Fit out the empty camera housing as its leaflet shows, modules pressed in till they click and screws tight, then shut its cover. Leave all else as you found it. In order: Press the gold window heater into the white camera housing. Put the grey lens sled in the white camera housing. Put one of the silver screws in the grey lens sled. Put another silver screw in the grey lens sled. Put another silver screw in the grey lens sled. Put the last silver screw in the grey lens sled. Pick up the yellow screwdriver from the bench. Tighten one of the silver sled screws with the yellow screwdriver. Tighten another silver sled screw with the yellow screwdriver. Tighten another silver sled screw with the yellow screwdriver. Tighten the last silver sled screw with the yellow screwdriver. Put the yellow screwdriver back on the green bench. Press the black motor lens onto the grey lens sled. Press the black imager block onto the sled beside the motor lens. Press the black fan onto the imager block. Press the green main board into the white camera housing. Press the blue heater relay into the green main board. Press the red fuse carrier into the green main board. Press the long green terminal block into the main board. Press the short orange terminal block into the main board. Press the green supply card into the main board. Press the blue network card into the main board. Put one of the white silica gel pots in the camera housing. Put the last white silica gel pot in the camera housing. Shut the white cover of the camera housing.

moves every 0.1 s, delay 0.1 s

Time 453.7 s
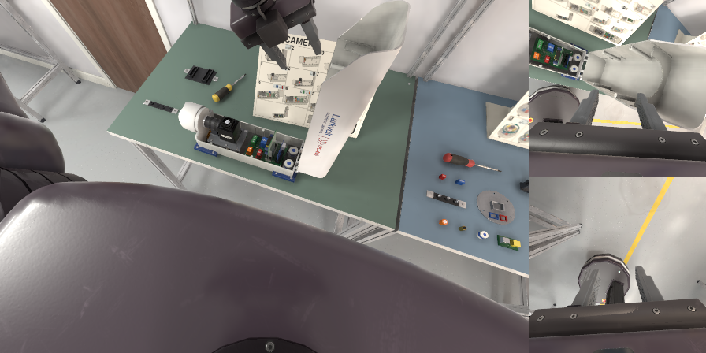C566 R630641200500600499517499401050e590528156 L518569339552584517585449488054e410528320 E520566

L541457494511519495500
L540467495510517496500
L537480497508514497500
L527496499504508498500
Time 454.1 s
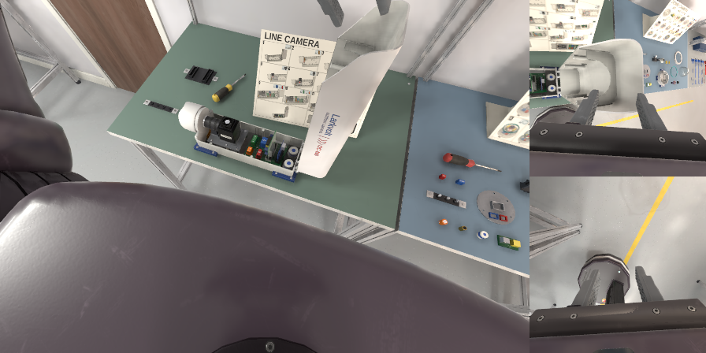C566 R630641200500600499517499401050e590528156 L537551336562578513574449456054e424520324 E520566

L515509501
L505509501e504502502
Le500499500
hold
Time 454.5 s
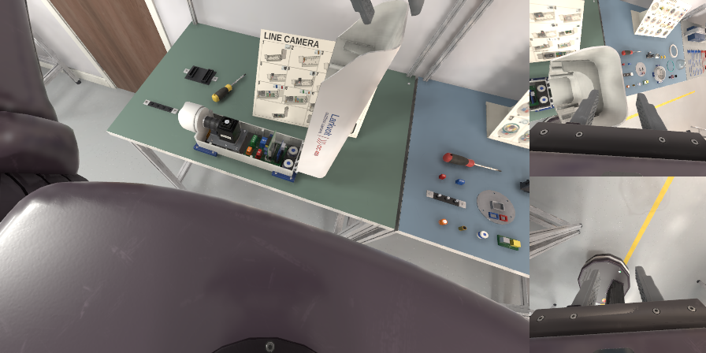C566 R630641200500600499517499401050e590528156 L546552336564576511570450449054e430519325 E520566

L498499499
L500501500
L505507501500500499500
L509514502
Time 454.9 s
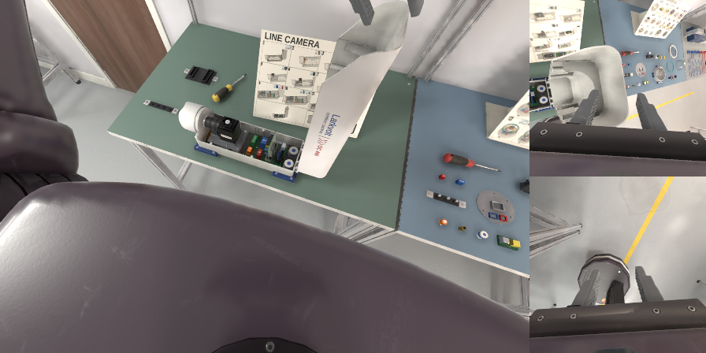C566 R630641200500600499517500401050e590528156 L546553337564576511570449449054e430520325 E520566

L512519504
L514520504500500499500
L512518503
L508513502500500499500
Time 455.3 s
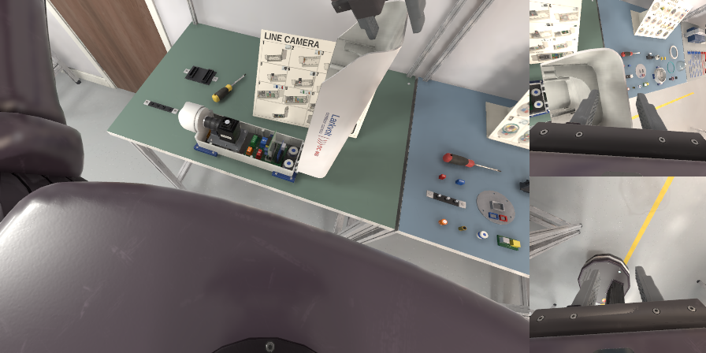C566 R630641200500600499517499401050e590528156 L552561338565576511569449449054e434523327 E520566

L503506500
L499501499
hold
hold
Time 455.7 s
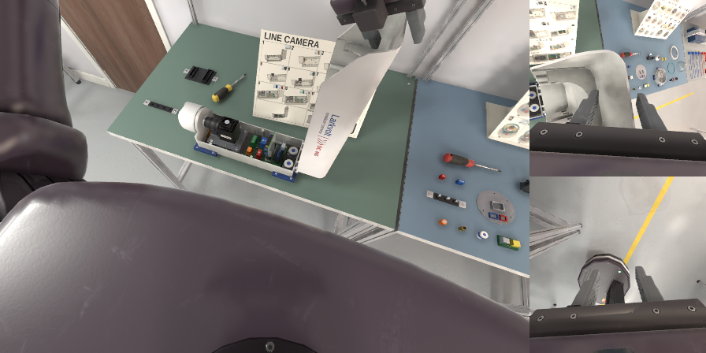C566 R630641200500600499517499401050e590528156 L555564339565575511569448449054e436525328 E520566

hold
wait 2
L497499499
hold
hold
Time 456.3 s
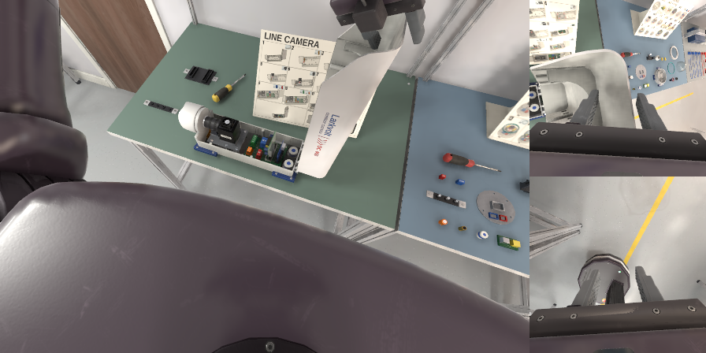C566 R630641200500600499517499401050e590528156 L555564339565575511569448449054e436525328 E520566

hold
L488497503500499499500
L476496508499498498497
L462494512498497497500
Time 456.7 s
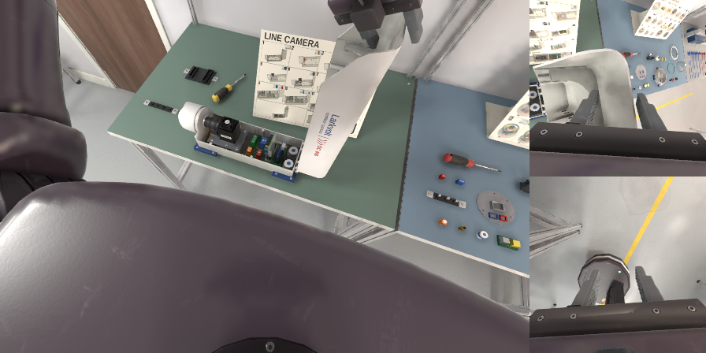C566 R630642200500600499517500401050e590528156 L553564340565575512569448450054e434525328 E520566

L450495517498496497500e457508488
L444497519498495497497
L444499520498495497495
L445503519497496497500
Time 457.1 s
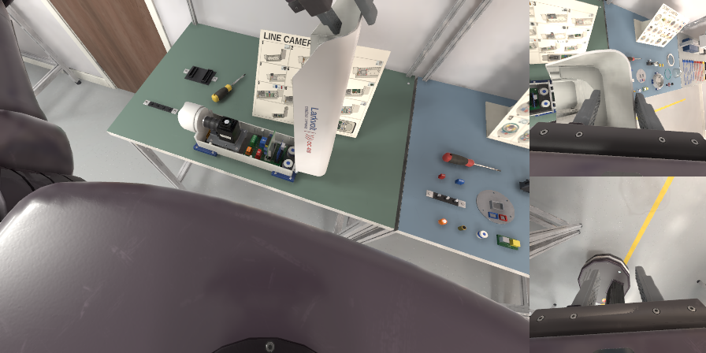C566 R630641201500600500517500401050e589528156 L534561346569572513569443455049e415529323 E520566

L446506519497496497500
L447509519497496498500
L447511519497496498496
L446514519497496497500
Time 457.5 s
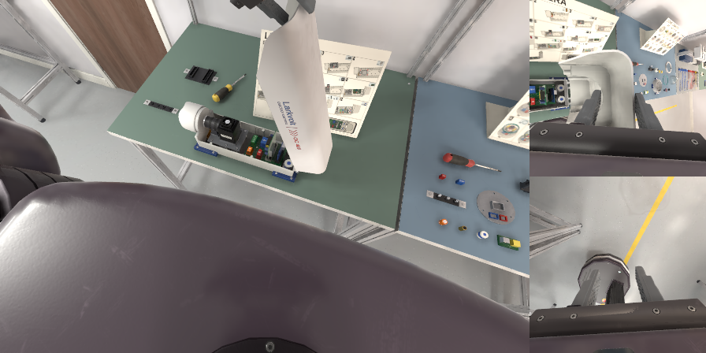C566 R630641200500600499517500401050e590528156 L512563355571569515568438462047e398537313 E520566

L447517518497496497500
L448519518496496498500
L450522518496496498497
L452524517496497497500
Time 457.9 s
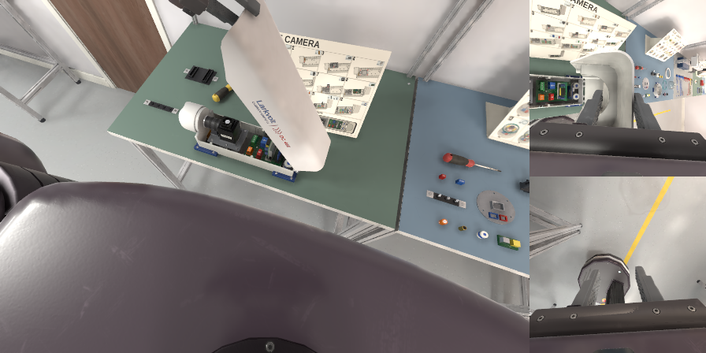C566 R631641201500600500517500401050e591528156 L490570363573566516567433469044e386542301 E520566

L453527516496497497500
L455530515496497498500
L458532515496497498500
L460535514495497498500
